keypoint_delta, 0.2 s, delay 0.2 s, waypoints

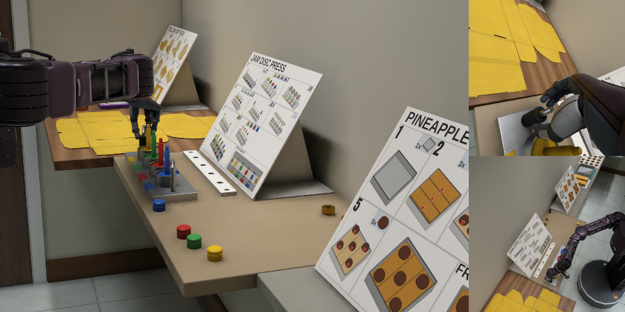R -227 392 1596, 0 100 0, 53 -1 85, 34, tips 12 17 105, 20 63 106, 6 63 106, -8 35 48, -18 34 44. Base. Camera 463, 0 27 96, 100 -1 0

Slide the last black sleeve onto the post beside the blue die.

R534436464488500503511500497t500498500i500501500m500502500r500497505l500500505 B500500500
